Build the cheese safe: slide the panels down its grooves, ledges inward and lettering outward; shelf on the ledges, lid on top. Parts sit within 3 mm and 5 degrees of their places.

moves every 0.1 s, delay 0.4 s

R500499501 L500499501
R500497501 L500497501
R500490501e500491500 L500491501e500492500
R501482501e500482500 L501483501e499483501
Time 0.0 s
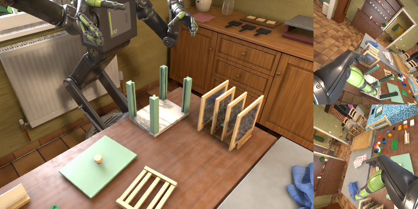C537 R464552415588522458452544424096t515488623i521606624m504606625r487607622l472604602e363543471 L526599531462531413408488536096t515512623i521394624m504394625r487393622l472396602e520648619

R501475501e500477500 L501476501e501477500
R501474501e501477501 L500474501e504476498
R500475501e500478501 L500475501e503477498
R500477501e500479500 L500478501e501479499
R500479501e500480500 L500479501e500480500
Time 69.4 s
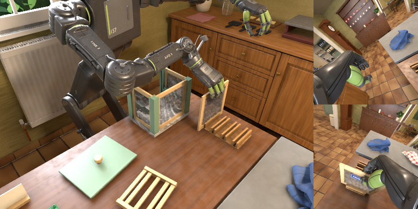C537 R556633448530594518568493427006t516537624i521557624m504558624r488561622l472561610e468592404 L598588485524594476433534566024t516473624i521434625m504434625r487433622l472431609e549573583

hold
Rt502523491
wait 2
R499491499
R499481499
R499467500
R498456500e506478497
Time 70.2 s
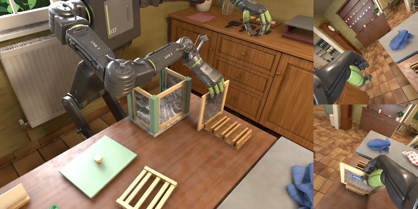C537 R556633448529594519568493427002t516539625i521557624m504556623r488557622l472560610e468592404 L598588485524594476433534566024t516473624i521434625m504434625r487433622l472431609e549573583

R498450500e507473497
R499448500e507473498
R499448500e508474501
R499448500e507471501
R499449499
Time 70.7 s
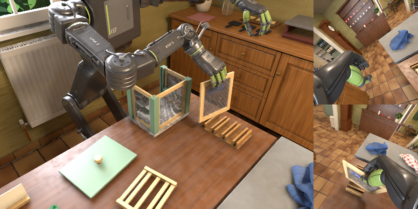C537 R556618448530594518568493427002t517539625i521557624m504555622r488557622l472560610e469586403 L598588485524594476433534566024t516473624i521434625m504434625r487433622l472431609e549573583

R498452499
R498458500
R499466500
R499475500
R498484499
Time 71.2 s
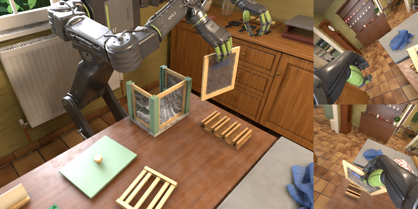C537 R556591448530594518568493427002t517539625i521557624m504555622r488557622l472560610e473571403 L598588485524594476433534566024t516473624i521434625m504434625r487433622l472431609e549573583

R498492500
hold
hold
hold
B497499500
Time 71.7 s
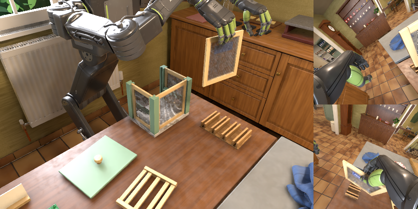C537 R556577448529594519568493427002t517539625i521557624m504555622r488557622l472560610e475562405 L598588485524594476433534566024t516473624i521434625m504434625r487433622l472431609e549573583

B487495500
B473489500
L493495501499500499500 B461483499
B452479499
B447477500
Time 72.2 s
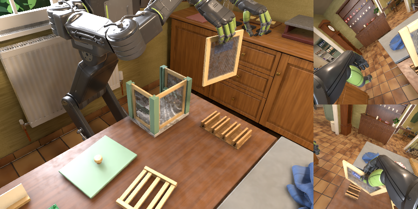C537 R555577448529594519568493427002t517539625i521557624m504555622r488557622l472560610e474562405 L598589485524594476433534566024t516473624i521434625m504434625r487433622l472431609e548573583

B447478500
R503501499500500500500 B452480499
B460483499
B471488500
B484494500
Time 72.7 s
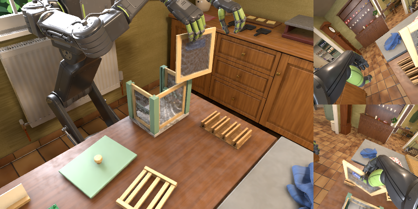C537 R528576453530594518568492427002t517539625i521557624m504555622r488557622l472560610e451562409 L570587490525594476433535566024t516473624i521434625m504434625r487433622l472431609e525573588

hold
hold
hold
hold
hold
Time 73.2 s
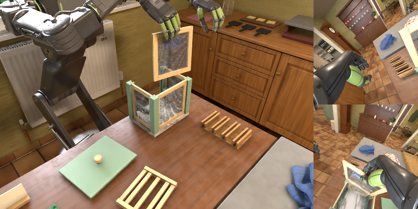C537 R510576457530594518568492427002t517539625i521557624m504555622r488557622l472560610e431562414 L553587493525594475433535566024t516473624i521434625m504434625r487433622l472431609e505574591

hold
hold
hold
hold
hold
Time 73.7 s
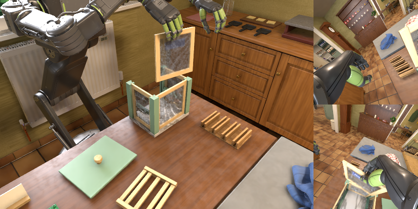C537 R512577457530594518568493427002t517539625i521557624m504555622r488557622l472560610e431562414 L555588493524594476433534566024t516473624i521434625m504434625r487433622l472431609e505573592

R493499502500499500500 L498498500
R487498506501498500500
R480499510502496501500e494494494
R474501513502495502500e491491491
R468501517502494503500e492495492
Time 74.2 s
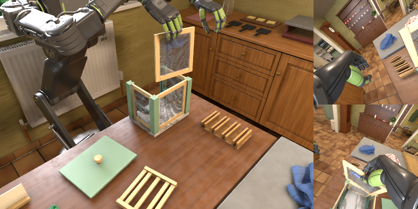C537 R512577457530594518568493427002t517539625i521557624m504555622r488557622l472560610e431562414 L555588493524594476433534566024t516473624i521434625m504434625r487433622l472431609e505573592

R465501520503493503500e494501494
R466501519503493503500e495503495
R470501516502494503500
R476503513501495503500
R483505510501496502500
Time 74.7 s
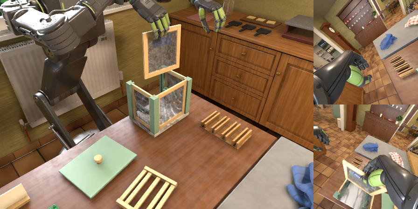C537 R499578464525594524575497433002t517539625i521557624m504555622r488557622l472560610e428560410 L555588493524594476433535566024t516473624i521434625m504434625r487433622l472431609e505573592

R490506505
R495505501
R497503500
hold
hold
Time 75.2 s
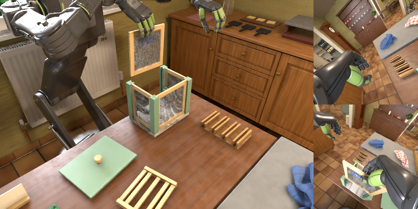C537 R487580472519594529580502441002t517539625i521557624m504555622r488557622l472560610e426562409 L555588493524594476433535566024t516473624i521434625m504434625r487433622l472431609e505573592

hold
R497501502501499500500
R495504503501498500500
R496506502500498500500
R497506501
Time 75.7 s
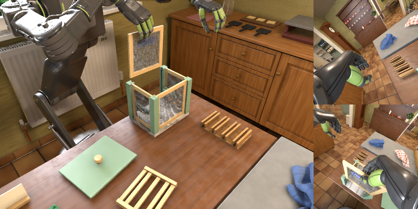C537 R486582472519594529580502441002t517539625i521557624m504555622r488557622l472560610e426563408 L555588493524594476433535566024t516473624i521434625m504434625r487433622l472431609e505573592

R498505500
R498503500
R500501502
R502500503
R503499502
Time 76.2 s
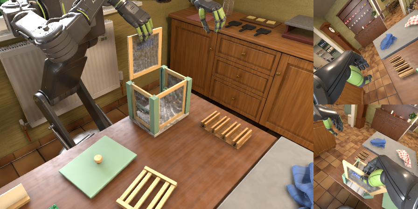C537 R485585473518594530582503443002t517539625i521557624m504555622r488557622l472560610e425565408 L555588493524594476433534566024t516473624i521434625m504434625r487433622l472431609e505573592

R502498499
R501498497
R501499497500501500500
R501499498
R501499498501502500500
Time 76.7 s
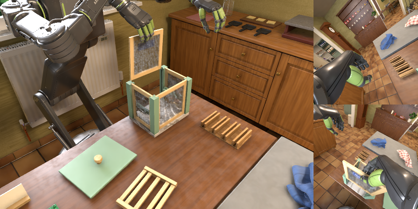C537 R487586474518594530582503443002t517539625i521557624m504555622r488557622l472560610e426566409 L555588493524594476433535566024t516473624i521434625m504434625r487433622l472431609e505573592

R503499496503502501500
R506500493506501504500
R509500489508501506500
R510501487509501507500
R508502488508501506500
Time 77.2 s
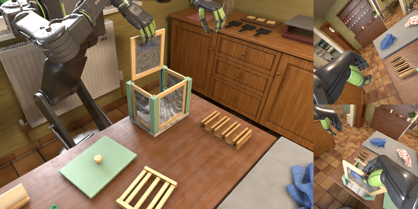C537 R488586473518594530581504441002t517539625i521557624m504555622r488557622l472560610e426566409 L555588493524594476433535566024t516473624i521434625m504434625r487433622l472431609e505573592

R505501491506501505500
R502500495
hold
hold
hold
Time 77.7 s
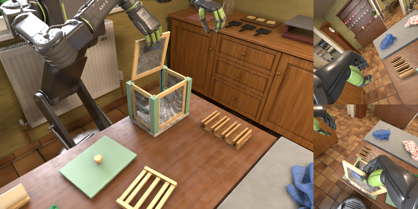C537 R493587468508590543578521441002t517539625i521557624m504555622r488557622l472560610e425569408 L555588493524594476433534566024t516473624i521434625m504434625r487433622l472431609e505573592

R497499498501501499500
R496499497502501498500
R497499497502499498500
R498499498
R499499498501498499500
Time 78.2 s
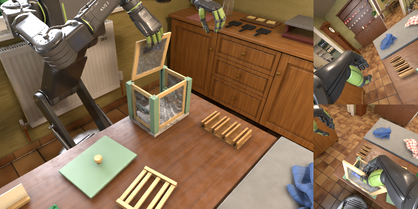C537 R493587467507589544578523441002t517539625i521557624m504555622r488557622l472560610e424570407 L555588493524594476433535566024t516473624i521434625m504434625r487433622l472431609e505573592

R499499498501498499500
R498500498
R496500500500499498500
R490500507496500495500
R484500512493501492500e500496500
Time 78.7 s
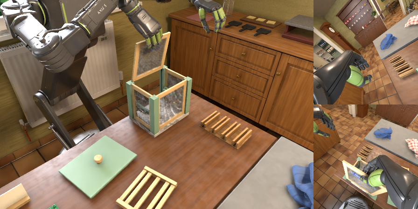C537 R493587466508588547579523443002t517539625i521557624m504555622r488557622l472560610e422572406 L555588493524594476433535566024t516473624i521434625m504434625r487433622l472431609e505573592

R487499510494501494500e500495499
hold
hold
hold
hold
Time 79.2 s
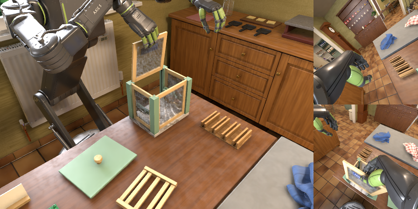C537 R489588469515590541581513442002t517539625i521557624m504554622r488557622l472560610e421572405 L555588493524594476433534566024t516473624i521434625m504434625r487433622l472431609e505573592

hold
R495503502499500498500
R493507505497500496500
R492511506496500496500
R492515507495500496500
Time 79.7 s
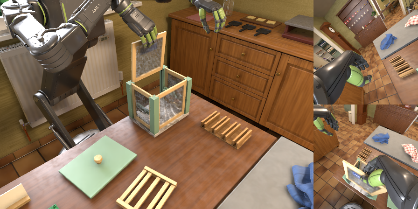C537 R489588469516590540581512442002t517539625i521557624m504554622r488557622l472560610e421571405 L555588493524594476433534566024t516473624i521434625m504434625r487433622l472431609e505574592

R494523505497500497500
R496531502
R497537499
R498539499e491521499
R498539500e491520499
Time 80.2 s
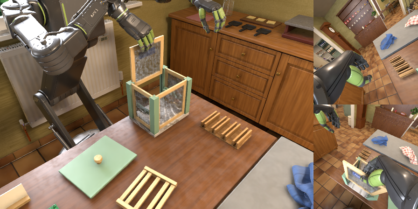C537 R486594472522591534581503442002t517539625i521557624m504554622r488557622l472560610e421573405 L555588493524594476433535566024t516473624i521434625m504434625r487433622l472431609e505574592

R498538500
R498536500
R499531500
R499524500
R498517499
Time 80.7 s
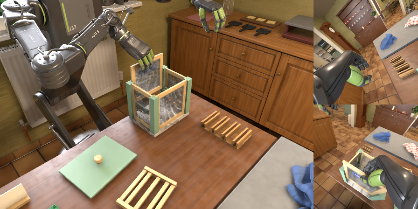C537 R486615472522591535581503442002t517539625i521557624m504554622r488557622l472560610e417585405 L555588493524594476433535566024t516473624i521434625m504434625r487433622l472431609e505573592

R498511500
R499506500
hold
hold
Rt501517494i499492497m501495499
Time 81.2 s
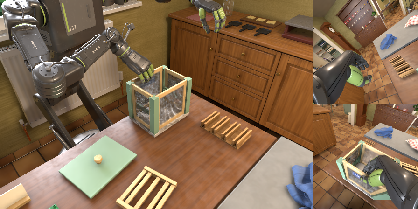C537 R486630472522591534581502442002t517539625i521557624m504554622r488557622l472560610e413594406 L555588493524594476433534566024t516473624i521434625m504434625r487433622l472431609e505573592

Rt500506498i500497499m500498499
Rt500499500i500501500m500501500r500501500l500501500
R498497500t500497500i500503500m499503500r500504500l500504500e501496499
R498491500t500495500i500505500m500505500r500506500l500506500e503492498
R499484500t499488499i500511501m500511501r500509500l500508500
R498478500t498490499i500509501m500508502
R499474500t498494499i500503501m500505502
R499479500
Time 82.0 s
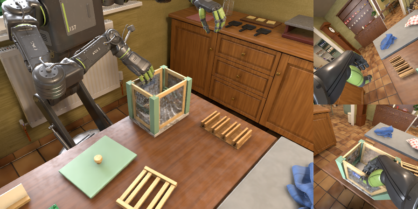C537 R486630472522591534581503441006t517537625i521559624m504556623r488558622l472561610e413595406 L555588493524594476433534566024t516473624i521434625m504434625r487433622l472431609e505573592

R499485500t499501500
R498492499m500501500
hold
hold
hold
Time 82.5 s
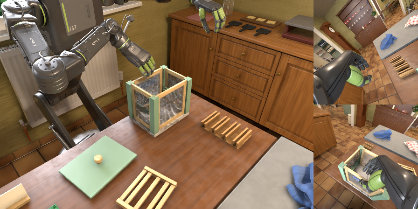C537 R486620472522591534581502441025t516527624i521567625m504566625r487567622l472568610e416589405 L555588493524594476433535566024t516473624i521434625m504434625r487433622l472431609e505574592

Rt500499501i500502501m500500501
Rt500491502i501512503m501506502r500495497l501499499
Rt500477502i501522502m501519503r501481485l504487494
Rt500467499i502532499m502531501r502471463l506475480
Rt500469497i502528497m502532499r502479453l506473463
Rm502523497r501493464l504484459
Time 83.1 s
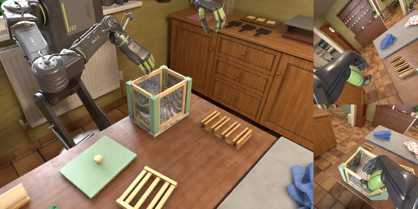C537 R486618472522591534581502442026t515527625i521568626m504567625r487567622l472569610e416588405 L555588493524594476433535566024t516473624i521434625m504434625r487433622l472431609e505574592

Ri501507498m501511498l501495472
Rr501500495l500500486
Rr500499496
R499495500t500516501i500488501m500488500r500500496
R499489499i500488501l500500499
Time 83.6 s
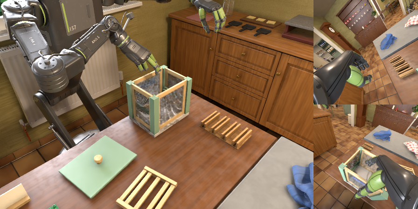C537 R486618472522591534581502441096t515489624i523604625m506604626r490540572l479538568e416589405 L555588493524594476433535566024t516473624i521434625m504434625r487433622l472431609e505574592

R499481494499500500500t500514501i500487500m500489500
R499475484498500500500t500511500i500490500m500488500e496480491
R499480471497499501500t500513500i500489500m500488500
R500494458496499502500t500513500i500488500m500488500
R500507451496499503500t500511500i500489500m500488500
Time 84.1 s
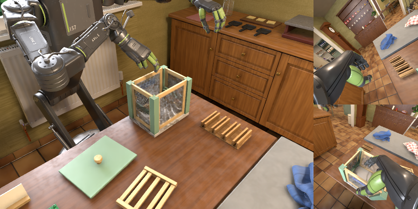C537 R486616472522591534581503441081t515500625i524595626m506597625r490540566l479539560e416588405 L555588493524594476433534566024t516473624i521434625m504434625r487433622l472431609e505574592

R500512449496500503500t500509500i500488500m500488500
R500514450495500503500t500509500i500488500m500488500
R500514450495499503500t500509500i500488500m500488500
R500514450495499502500t500505500i500494500m500494500e476497491
R500513450495500502500t500504500i500496500m500495500e480496493
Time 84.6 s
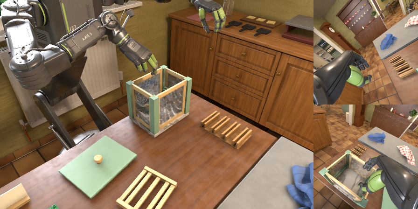C537 R486612452518594529582502442044t515518625i524577626m506578626r490540566l479539560e407581397 L555588493524594476433535566024t516473624i521434625m504434625r487433622l472431609e505573592

R500513450495500503500t500502499i500497499m500498499e482497494
R500514451495499503500t501510497i499493498m500494498r500500498l500501498
R501514450495499502500t500503499i500498499m500498499r500500499l500500499
R500514450495500502500t501508498i499496499m500496499r500500498l500500498
R500513450495500502500t501511497i499495499m500495498r500500497l501500497
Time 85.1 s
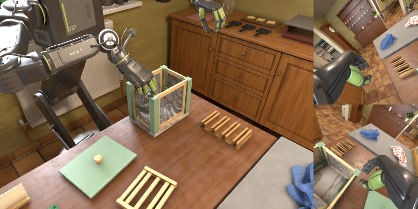C537 R487620424513597520582501443022t515528625i524565626m506565626r490540566l479539560e393580392 L555588493524594476433535566024t516473624i521434625m504434625r487433622l472431609e505573592

R500513451495499503500t500495501i500503501m500502501r500500501l501500501
R500514451495499503500t499493502
R501514451495500502500r500500502l500500502e505500501
R501515452495500502500r500500501l500500501e508501502
R501515452495500502500e511502503
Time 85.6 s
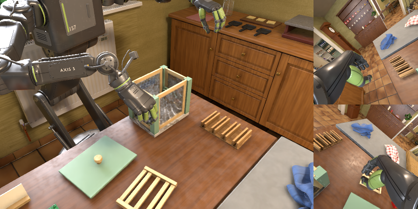C537 R487628396507599512583500444004t516539621i523557624m506559623r490540563l479539557e387580390 L555588493524594476433534566024t516473624i521434625m504434625r487433622l472431609e505573592

R500523456495499502500
R500532464496499502500
R499540476497500501500
R499541488
R499537497
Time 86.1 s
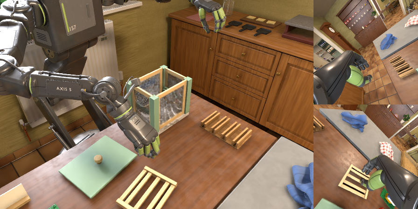C537 R488637369502600503584500445018t515530624i523563625m506563625r490540566l479539559e390581391 L555588493524594476433535566024t516473624i521434625m504434625r487433622l472431609e505573592

R499531501
R499523501
R499515501
R499508501
hold
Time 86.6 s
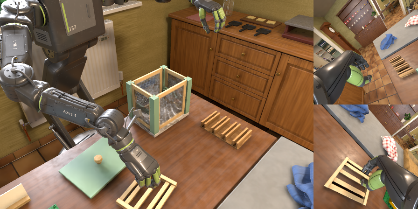C537 R488658359500600500584500446018t515530624i523563625m506563625r490540566l479539559e396589395 L555588493524594476433534566024t516473624i521434625m504434625r487433622l472431609e505573592

hold
hold
R499498500
R499499500
R499503501
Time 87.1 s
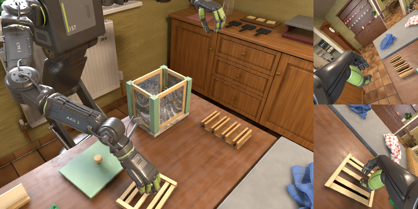C537 R488664360500600500584500445018t515530624i523563625m506563625r490540566l479539559e398593398 L555588493524594476433535566024t516473624i521434625m504434625r487433622l472431609e505573592

R499508501
R499511501
R498513501500501501500
R498513502
R499512502
R499509500
R499506500
